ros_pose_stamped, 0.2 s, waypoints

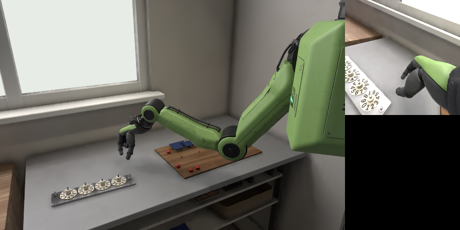R 647 -213 76, 13 23 -97, 87 -50 0, 16, tips 15 25 125, 15 69 125, 6 43 74, -10 40 66. Base. Camera 219 539 538, 28 -90 -34, -96 -30 -1
pose: {position: {x: 0.6471, y: -0.2131, z: 0.0762}, orientation: {x: -0.858, y: -0.497, z: -0.113, w: 0.066}}
gripper: {position: 0.0161}
thumb: {thumb_x: 0.0151, thumb_y: 0.0250, thumb_z: 0.1246}
index: {index_x: 0.0153, index_y: 0.0689, index_z: 0.1252}
middle: {middle_x: 0.0065, middle_y: 0.0434, middle_z: 0.0739}
ring: {ring_x: -0.0100, ring_y: 0.0402, ring_z: 0.0660}
base: {forward: 0.0000, left: 0.0000, turn_left: 0.000}

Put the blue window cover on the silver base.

pose: {position: {x: 0.6571, y: -0.2701, z: 0.0752}, orientation: {x: -0.862, y: -0.502, z: -0.061, w: 0.035}}
thumb: {thumb_x: 0.0150, thumb_y: 0.0251, thumb_z: 0.1246}
index: {index_x: 0.0146, index_y: 0.0690, index_z: 0.1252}
middle: {middle_x: 0.0060, middle_y: 0.0434, middle_z: 0.0743}
ring: {ring_x: -0.0100, ring_y: 0.0402, ring_z: 0.0656}
